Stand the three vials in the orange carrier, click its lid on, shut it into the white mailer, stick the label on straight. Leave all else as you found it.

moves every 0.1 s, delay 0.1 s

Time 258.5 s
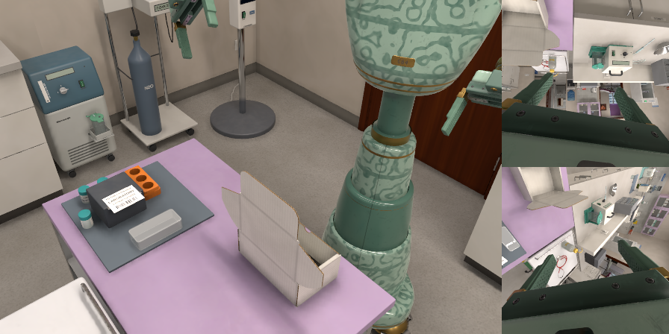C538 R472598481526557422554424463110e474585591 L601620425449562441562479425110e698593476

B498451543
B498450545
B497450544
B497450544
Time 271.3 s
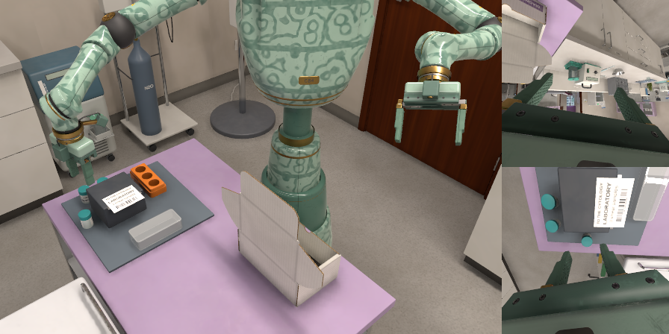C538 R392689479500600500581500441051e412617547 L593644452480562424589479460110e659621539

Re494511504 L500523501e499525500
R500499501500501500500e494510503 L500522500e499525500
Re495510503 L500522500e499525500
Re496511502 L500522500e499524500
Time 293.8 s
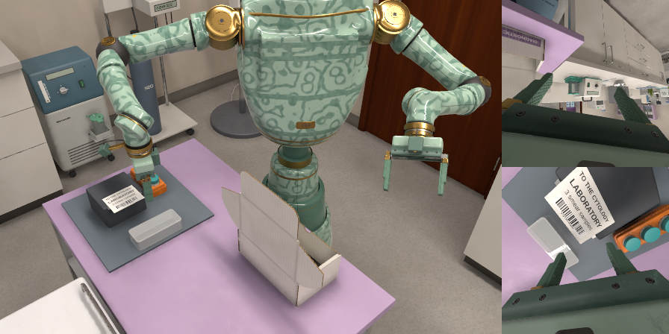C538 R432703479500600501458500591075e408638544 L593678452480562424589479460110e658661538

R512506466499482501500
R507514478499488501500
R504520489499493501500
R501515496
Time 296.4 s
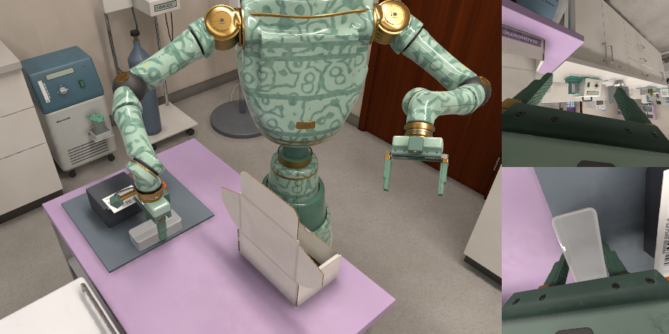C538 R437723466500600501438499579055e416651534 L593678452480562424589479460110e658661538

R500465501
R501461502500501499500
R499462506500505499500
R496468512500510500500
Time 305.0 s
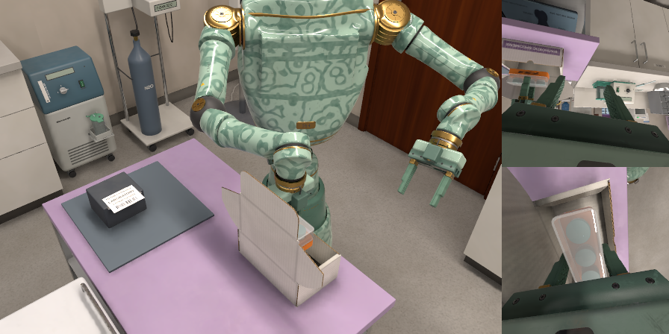C538 R522699442500600501579499561055e476652497 L594679446447568450559488420056e660653535

R501537497 L502499491506526502485
R499537500 L502499492506526502500
R499535500 L502499493505526502489
R500528501 L502499494504523501500
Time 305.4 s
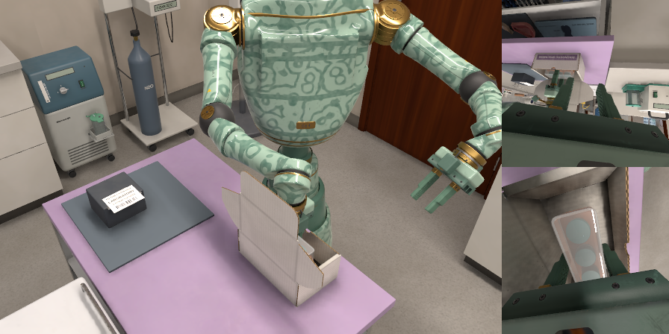C538 R522715441500600500579500561055e479658499 L595679442431569480524497403030e651650523

R500519501500500500515 L502499495504519501500
R499510501 L502499498503511500500
hold
hold
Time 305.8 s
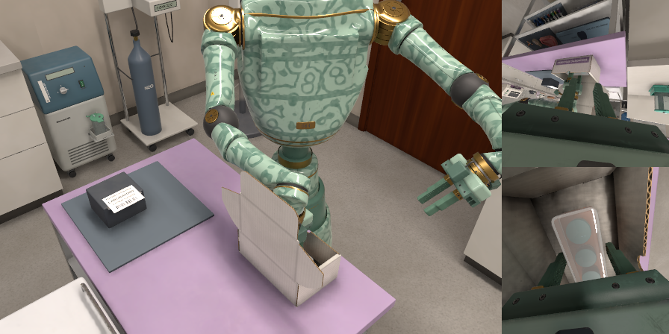C538 R522720441500600501579499561070e481660500 L596679441428569496506501400030e642646515

R501497501
R501488501 L500500500
R501476501
R501463502
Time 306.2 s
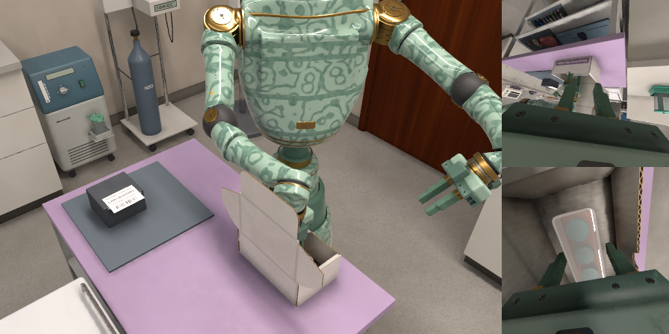C538 R523717441500600500579500561070e480659500 L596679441428570496506501400030e643646515

R501455504500499500495
R498456510498495498500
R493464517497491495491
R488478525496487492500
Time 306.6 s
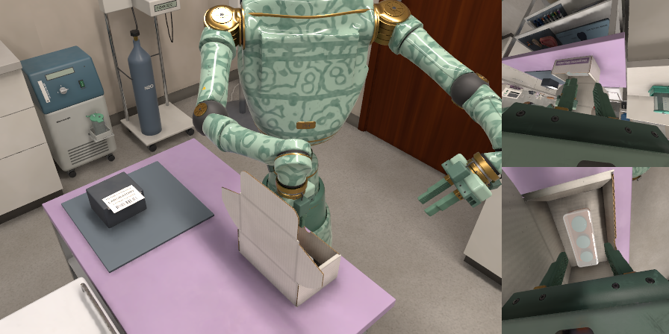C538 R522698445504600497575499567056e470655498 L596679441428569496507501400030e642646515

R485489531495484490490
R483495537494481489500
R482496540493479488490e453523531
R481497541493479487500e455523536
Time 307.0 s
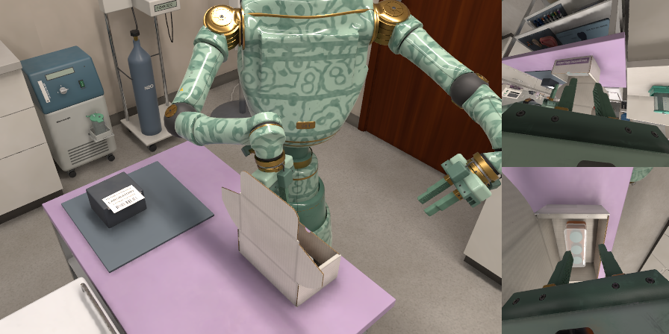C538 R515694460521597489554497584036e450663509 L596679441428570496507501400030e642646515

R481497540493479488494e459519538
R484497535494482490500e466513535
R488497527496486492500e475508528
R494498516498492495500
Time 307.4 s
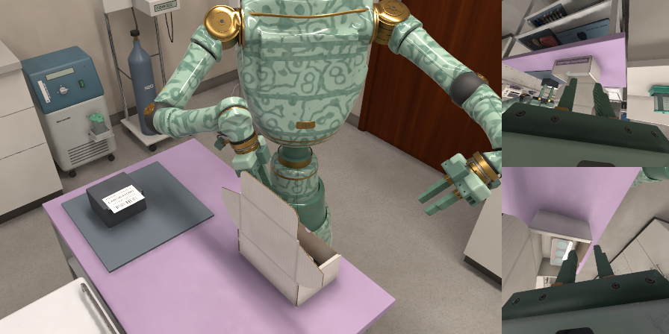C538 R509692473537592487533500594030e438668521 L595679441428570496507501400030e642646515

hold
R500500501
hold
hold
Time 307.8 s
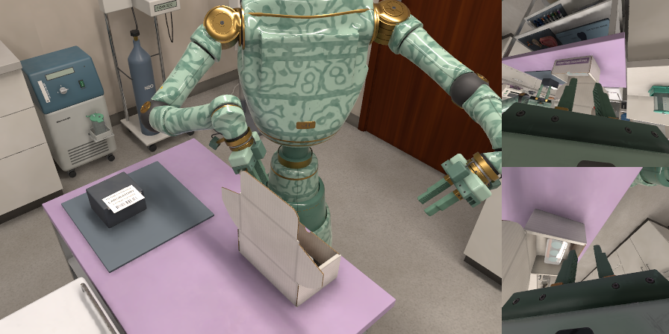C538 R508692476540591488528500596030e434669525 L596679441428570496507501400030e642646515

hold
L500499501
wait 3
B501504495
B503511486
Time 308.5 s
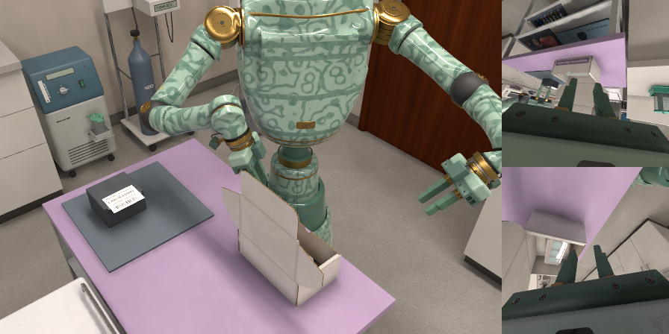C538 R508692476540591488529500596030e435669526 L595679441428570496506501400030e643646514

B505518477
B507526467
B509534458
B511540450
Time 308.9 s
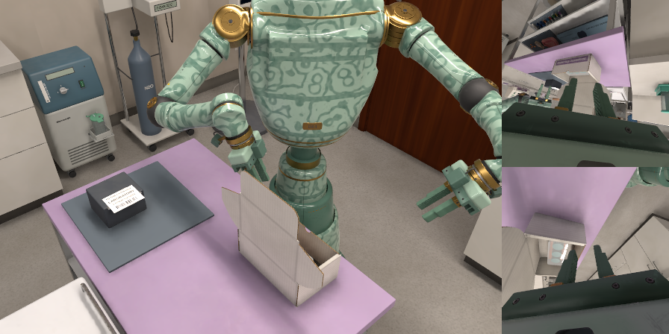C538 R509692477539591484538500593030e440669533 L592679434428570503497501400030e647646503

B513546441
L501500500 B515550435
B517556429
B518558426
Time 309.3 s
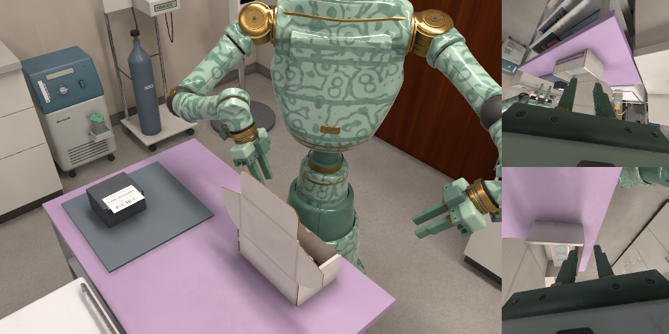C538 R511692479535591477555500584030e454669548 L585679421430570516478501403030e651646478

B519561421
B520563419
B520564418
B520564419
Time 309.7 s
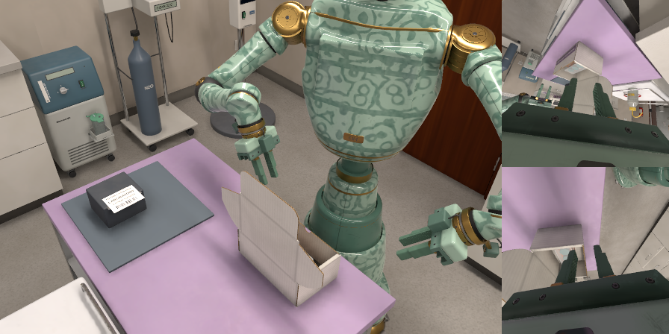C538 R513692481530591470571500570030e469669558 L573679409435570531458501409030e650646455

B519563420
B518559424
B517557427
B516553433
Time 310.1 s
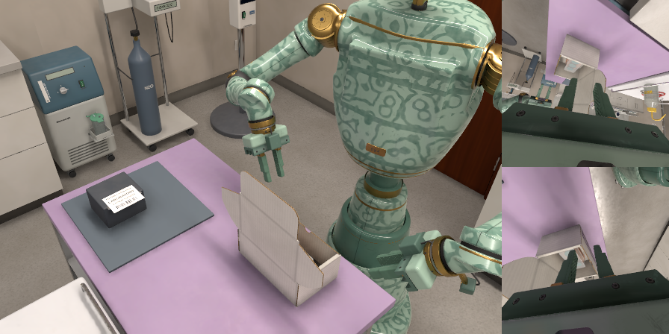C538 R517692482521591463587500550030e497669569 L556679397445570546436501423030e641646418

B514548439
B512541448
B510536455
B508528465
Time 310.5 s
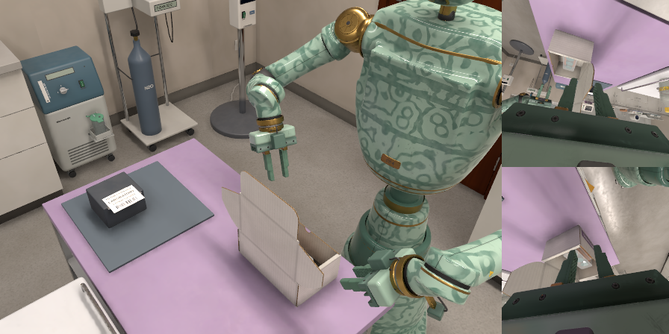C538 R519692482515591460594500535030e514669571 L544679392453570555424501435030e632646399

B506521473
B503513483
hold
hold
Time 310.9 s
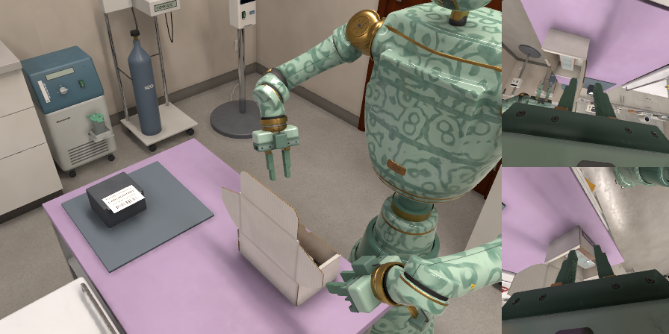C538 R520692483512591460595500530030e520669572 L540679391457570557421501439030e627646393

hold
hold
hold
hold
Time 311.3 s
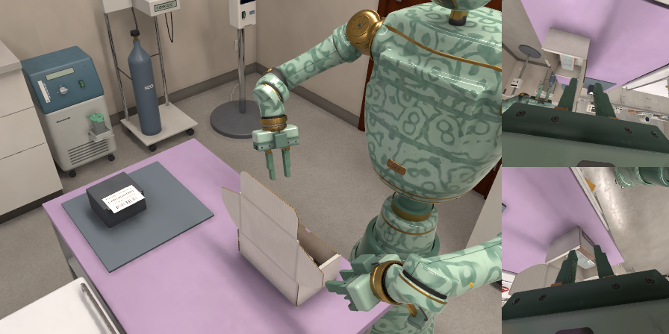C538 R520692483512591460595500530030e520669572 L540679391456570557421501439030e627646393

hold
R493491507500505500500
R485482514501510500500
R478474520502515500500
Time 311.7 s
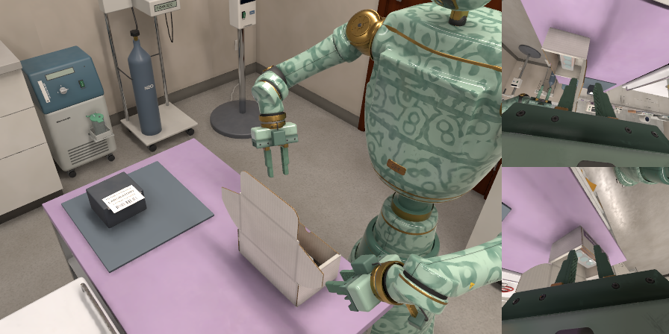C538 R517688486510591459597500523030e518666574 L540679391456570557421501439030e628646393

R472470523502517500500
R465469520499514499500
R460472513497509498500e495485510
R459482499493498497500e498499495
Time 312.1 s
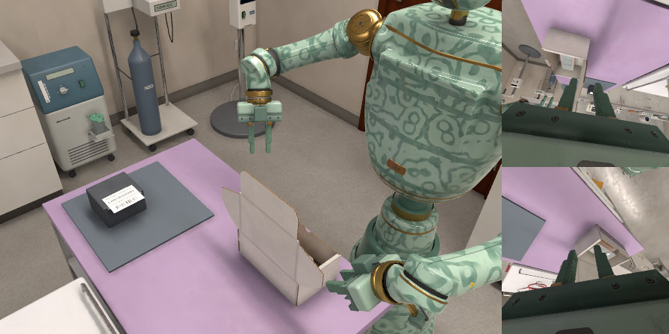C538 R502676494503591458600499503030e515656581 L540679391456570557421501439030e628646393

R460492485489487496500e499509480
R464500476487480496500e499513468
R470505473487478497500e498511460
R475509472488477497500
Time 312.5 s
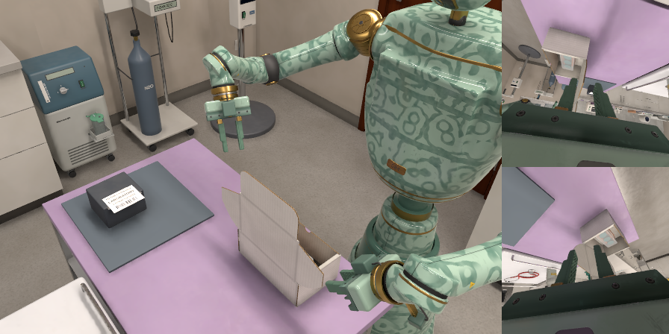C538 R486675486521581445596495528030e514660569 L540679391456570557421501439030e628646393

R478509472488477498500
R481508475488479498500
R485507479490483499500
R492504488495490500500
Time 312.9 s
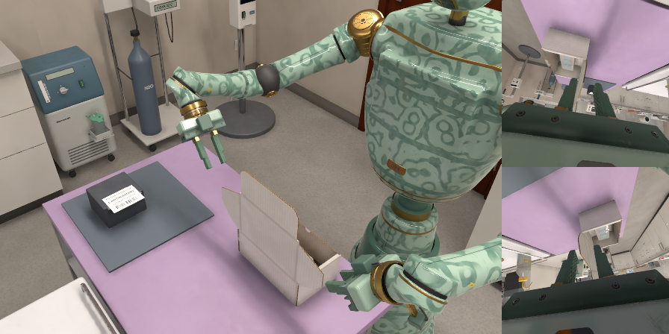C538 R477678476541570441583499556030e511656550 L540679391456570557421501439030e628646393

hold
R501501500500500501500
hold
R501501499 L500501501
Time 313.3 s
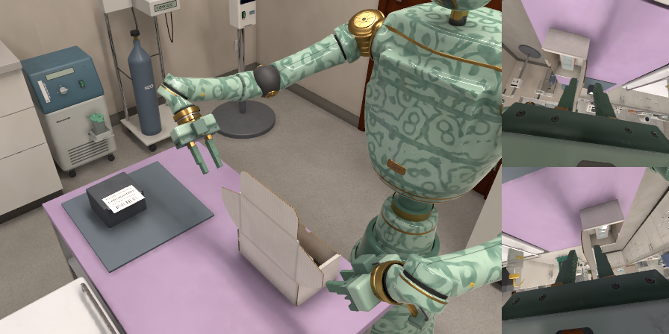C538 R477679475543569442581500559030e511655547 L540679391456570557421501439030e628646393

R504505493 L496507506
R508509487500499500500 L492513512
R510513483500498500500 L489518516
R511515481500498500500 L488520518
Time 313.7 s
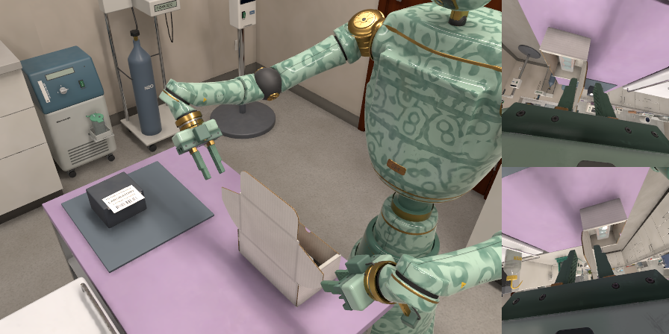C538 R479682470543569442580500560030e513657544 L537684395456570557421501439030e626649395

R512516481500498500500 L488520517
R512515481 L490516514499501501470
R511513483500499501500 L495509508
R509511485500499501500
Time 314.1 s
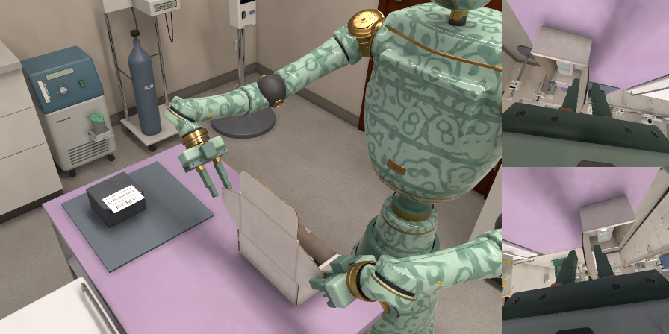C538 R483688462545569443579500562030e515658539 L533691401457569557420500440006e624653397

R505506491
hold
hold
R501499501500500500470
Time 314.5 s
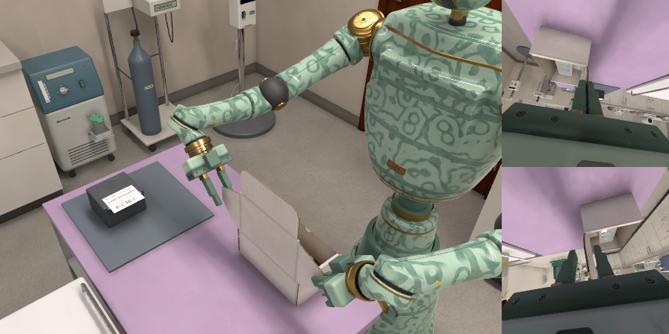C538 R485691459545570444578500562030e516659536 L533691401456569557421499439002e624653397

hold
hold
hold
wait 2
R503500502500508500500 L503500503500492500500
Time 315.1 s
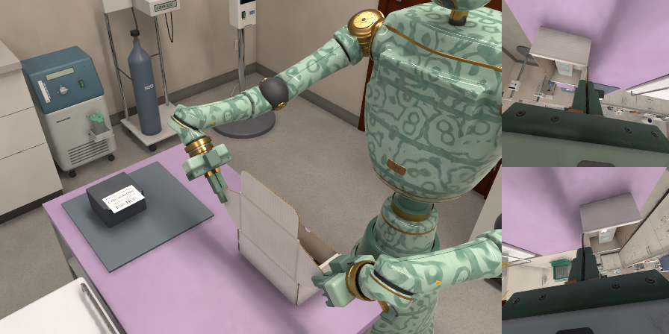C538 R485691459545570444578500562002e516659536 L533691401456569557421499439002e624653397

R506500504500516500500 L505500506500484500500
R510500506500520501500 L508500509500479500500
R510500505500522500500 L507500509501478500500
R510500504500522500500e515525527 L506500509501478500500
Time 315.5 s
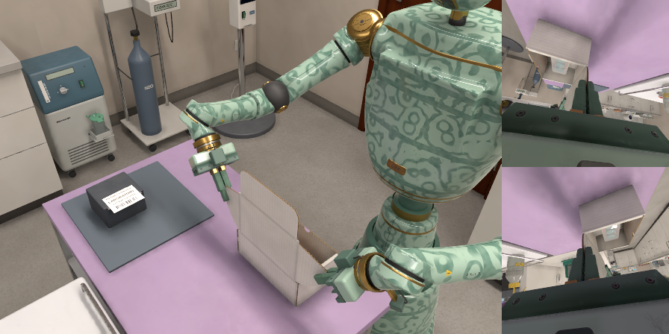C538 R488691461530570435591500542002e520670549 L535691403443570544438499422002e638657394

R511501503500523500500 L506501510501478500500
R512501502499522501500 L506501511500479501500
R512501502499522501500 L505501511500479501500
R512501501498522501500 L504502512500479502500
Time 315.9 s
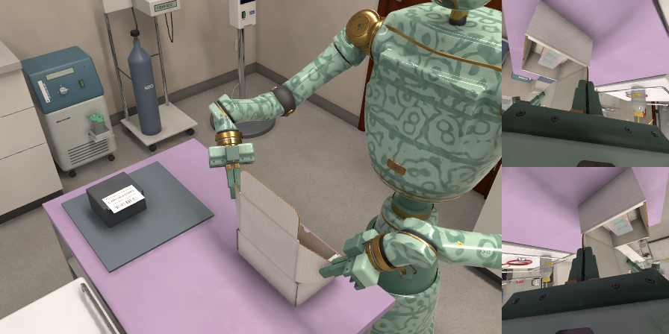C538 R492691462509569428599501514002e525678557 L537691407432569526463498407002e646658393

R512502501498522502500 L504503513499479502500
R512502500497521503500e524520503 L503503514499479503500
R512502499497521503500 L502504513499479503500
R512502498496521502500 L501504513499479504500
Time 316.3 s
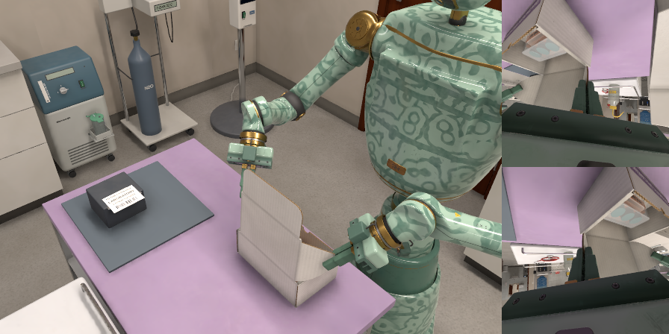C538 R498691462479565427597504476002e537688561 L539691412424565497500495400002e649665396

R512503498495521502500 L500505513499479504500
R512503497495521502500 L499505513499480505500
R512503496495521503500 L498505513499480505500
R511503496494520503500 L498505512500480506500
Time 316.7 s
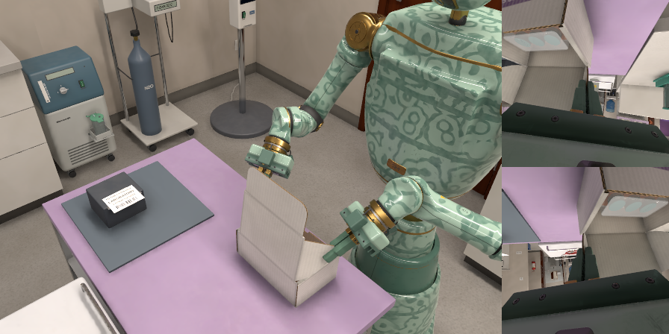C538 R502693461454559434583504445002e552696555 L539692417425559471533495406002e644678407

R511504496493519503500 L498506512499480507500
R510506497491517505500 L499508511497483510500
R510509499489514508500 L501510511494486513500
R509512502487509513500 L503513509490492516500e508512514
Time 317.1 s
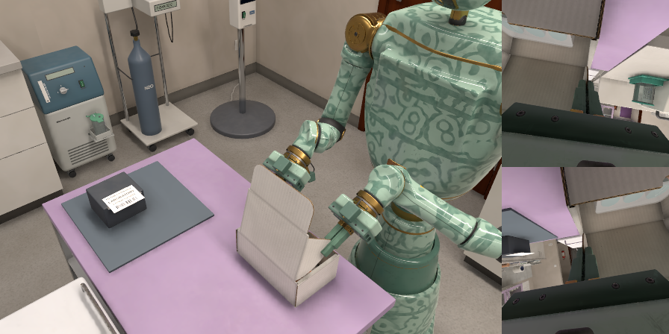C538 R506694459435550443566500425002e564700551 L538694421429550451557499418002e640687418

R507513504487503516500 L505515506488497516500e514505503
R504514504488500517500 L505516504487500515500e515503499
R503512504490499515500 L505514503488502513500
R503508502495499509500 L503509502492502508500
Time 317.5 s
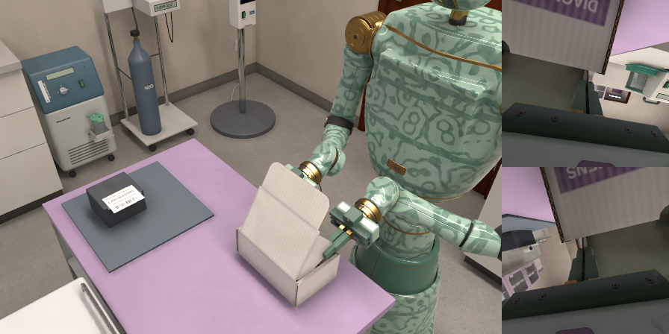C538 R509700461422520440561498421002e573702562 L540700424424520439563501422002e645690422

R502503501499499504500 L502504501
R500501500
hold
R501500501501500500510 L500501501
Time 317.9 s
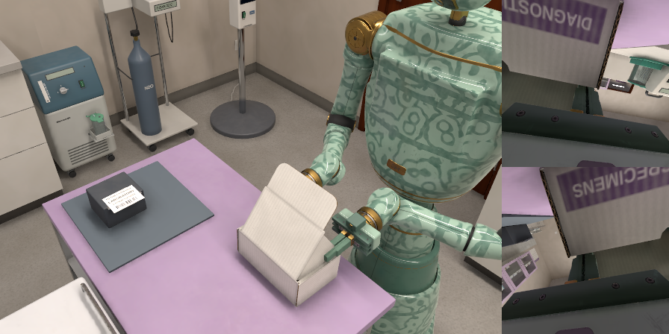C538 R510702461422513439562498421002e573702564 L541701424422514439562501422002e646691422

R510498508501501500507
R517496515501500500507
R517494522502497498500
R509493526504494496506e489493534
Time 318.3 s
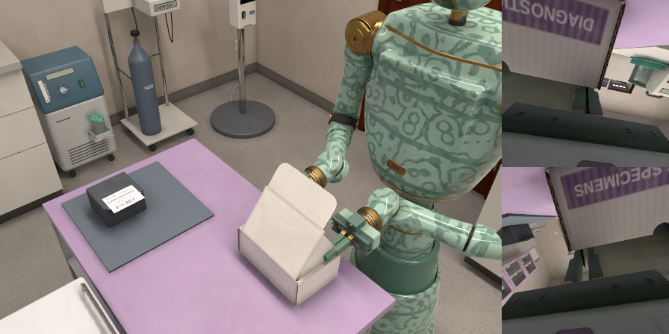C538 R515701465423515438562499422019e576702570 L541701425422514439561501421002e646691422

R491490525508489494500e458485538
R476487520512483491507e429473537
R472483509516479491500e412459527
R475479499517477492507
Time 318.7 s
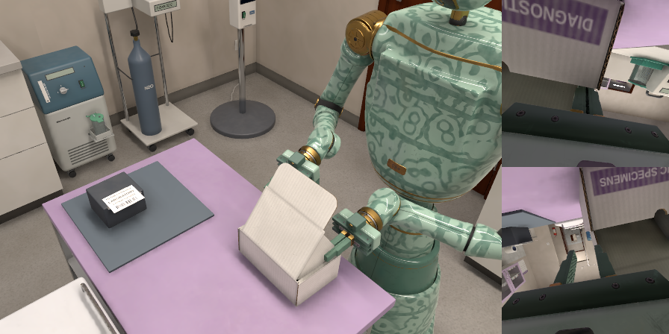C538 R510696475438531427576501436033e551691585 L541701425422514439562501421002e646690422

R478476494518476493500
R480475493518475493507
R481474493519475493500
R483473492518476494507
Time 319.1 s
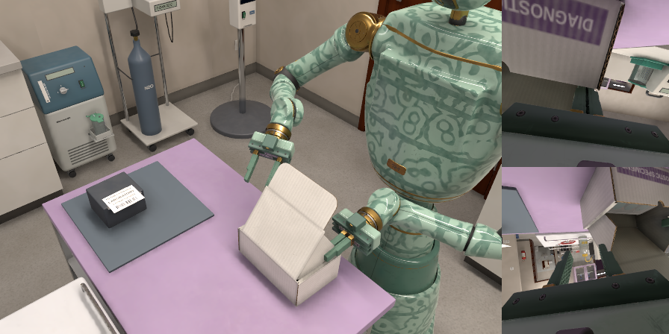C538 R503688472466553422593505463047e527672586 L541701425422514439562501421002e646690422

R487472489517475496500
R492472486517474498506
R498473483517473500500
R502474482516474502506
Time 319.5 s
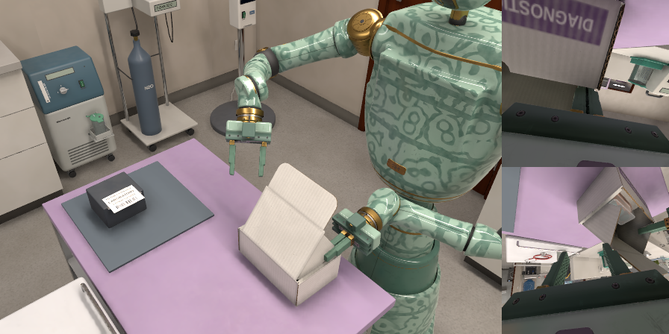C538 R497676467501575434600504505060e510651570 L541701425422514439562501421002e646690422

R504474481516474503500
R505476481515474504504
R504479483513477504500
R503483486511482503500
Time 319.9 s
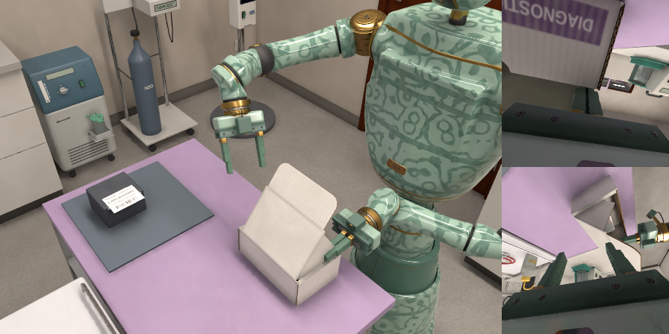C538 R498667460518587453592503540070e506641552 L541702425422514439562501421002e646690422

R501489492507490502500
hold
R500500501
hold
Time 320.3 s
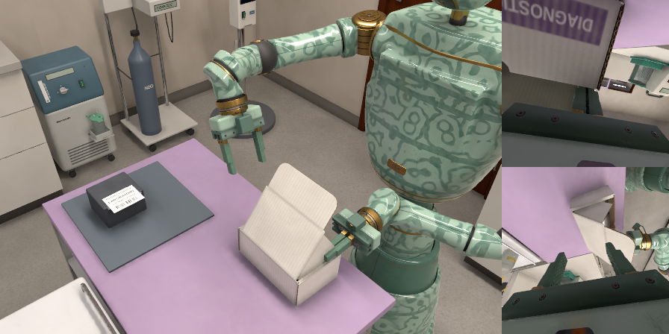C538 R499662456523591466583500556070e507634541 L541701425422514439562501421002e646690422

R501500499
R508502492500499500500
R518503483501498501504
R528505473501497501500
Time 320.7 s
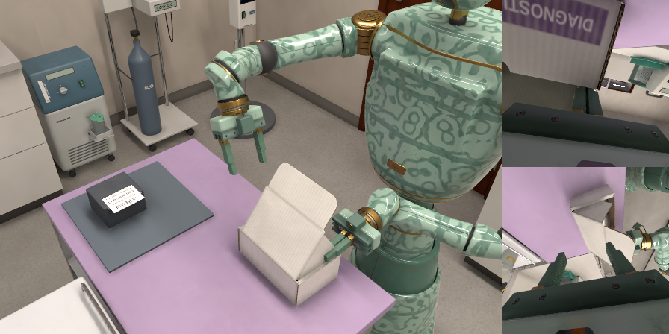C538 R501663454523592467583500556070e508634537 L541701425422514439562501421002e646690422

R534506467501496501505
R536511470502496500500
R535517477503497498511
R528525489505499495500
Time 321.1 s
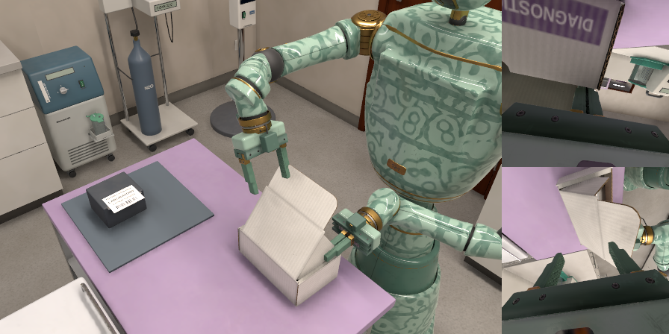C538 R515667441524593471579498561090e512635525 L541701425422514439562501421002e646690422

R520530500507500492509
R514533505507500490500
R510535506507500490506
R505533503507500492500
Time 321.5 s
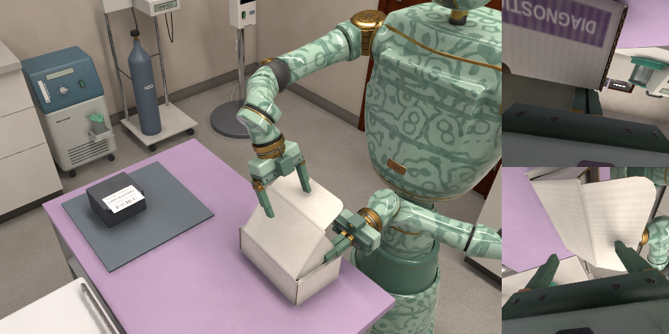C538 R523679441536591480578482560105e515641522 L541702425421513439561502421002e646690422

R500531500506500494480
R498527498502500498500
R496523497498500502500
R495514498
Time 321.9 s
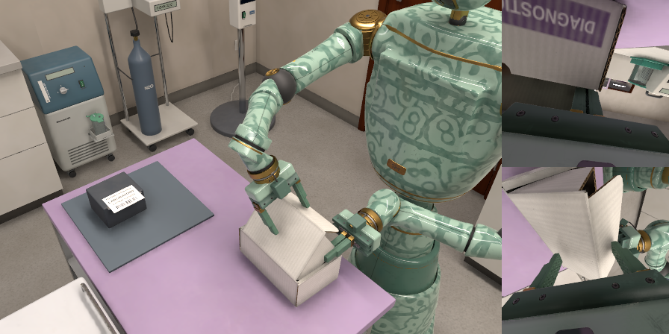C538 R524691440543589486576472559085e519645518 L541702424422513439562501421002e646690422

hold
R499502500499501502500
R499501500
hold
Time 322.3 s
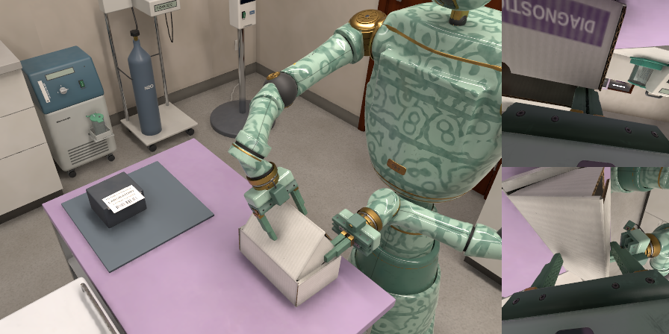C538 R523693440542590485576474559085e519646518 L541702424422514439562501421002e646690422

hold
L500500501500500500514
hold
hold
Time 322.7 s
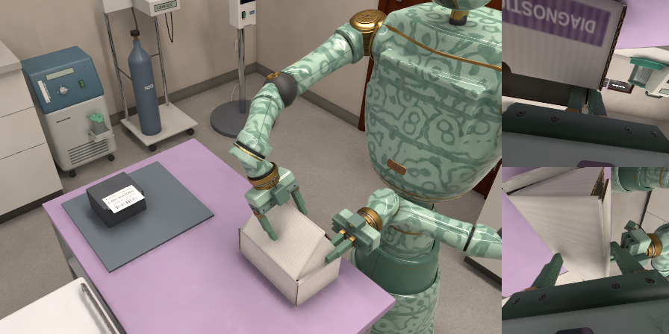C538 R523693440541590485577475559085e519646518 L541702425422514439562501421016e646690422

hold
L504499503
L512497510
R498502500498500502483 L522496514500501499500
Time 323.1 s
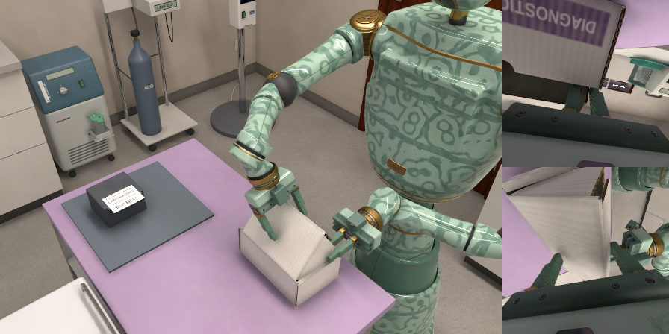C538 R523693440541590485577475559085e519646518 L543701426422514439562501421016e648691423

R498506499495500506500 L530494513501502497503
R498509500492500510500 L531493501504505494500e529490482
R501510502491500512497 L527493480506509490500e532472461
R502511503491500512500 L520492467507512486500e530458451
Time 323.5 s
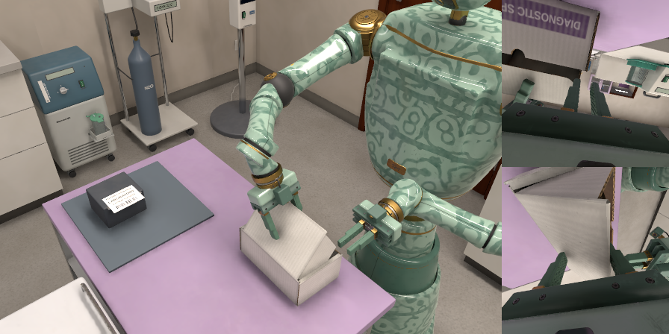C538 R523696440530592476579491561066e517650524 L555699426419524447555499416019e660686415

R503512503491500512500 L512488468508513483500
R503512504491500511504e499519520 L506485473508513481506
R504512504492499509500 L501484478508513480500
R504510505495499505508 L500483480507513479504
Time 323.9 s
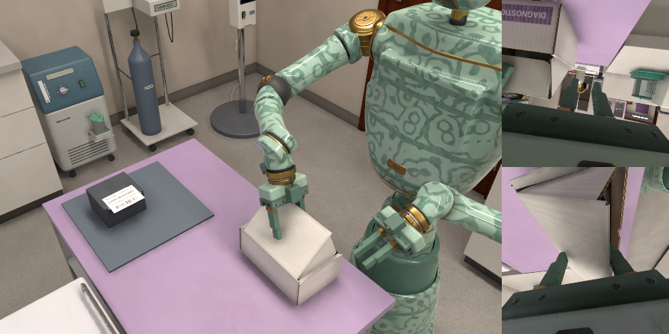C538 R524700441514592463579513560071e516657533 L559693414421551467536496407025e665666397

R505508505500500500500 L500482481507512480500
R506506506504500496509 L500482480507512479504
R508506507506500494500 L500482481507513479500
R508507507505500494505 L501482483507512481503
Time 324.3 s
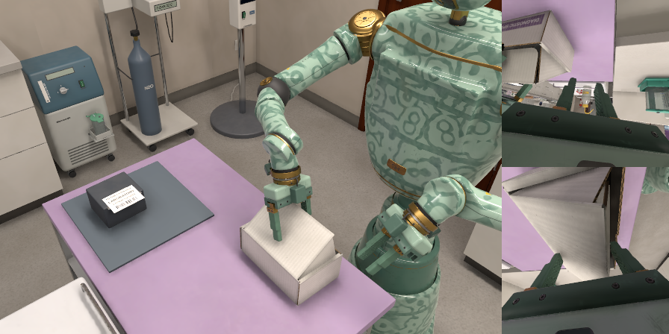C538 R526701443515592464579510561086e516658534 L558687407436575486516496401033e661650389

R507510507505500494500 L501484484507510483500
R506514507505500494500 L501488489505508487500
R505517506505500495500 L500493496
R504515504 L500498500501501498500
